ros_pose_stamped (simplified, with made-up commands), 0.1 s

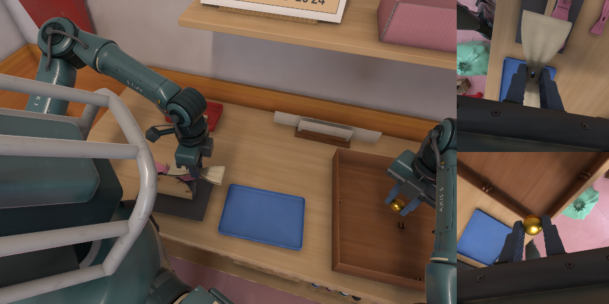R 513 -391 233, -1 0 -100, -27 -96 1, 26. L 338 40 199, 1 0 -100, 91 42 1, 19. Base. Camera 43 -272 783, 51 37 -77, 60 -80 1
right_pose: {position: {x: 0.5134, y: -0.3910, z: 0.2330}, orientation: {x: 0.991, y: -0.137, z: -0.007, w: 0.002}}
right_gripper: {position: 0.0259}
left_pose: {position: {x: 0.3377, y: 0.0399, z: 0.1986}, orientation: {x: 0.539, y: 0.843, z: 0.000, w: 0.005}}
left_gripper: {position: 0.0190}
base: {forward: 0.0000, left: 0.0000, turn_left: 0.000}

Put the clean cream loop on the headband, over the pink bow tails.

right_pose: {position: {x: 0.5135, y: -0.3909, z: 0.2331}, orientation: {x: 0.991, y: -0.137, z: -0.006, w: 0.002}}
right_gripper: {position: 0.0000}
left_pose: {position: {x: 0.3082, y: 0.0817, z: 0.1966}, orientation: {x: 0.542, y: 0.840, z: 0.000, w: 0.001}}
left_gripper: {position: 0.0143}
base: {forward: -0.0001, left: 0.0000, turn_left: 0.000}
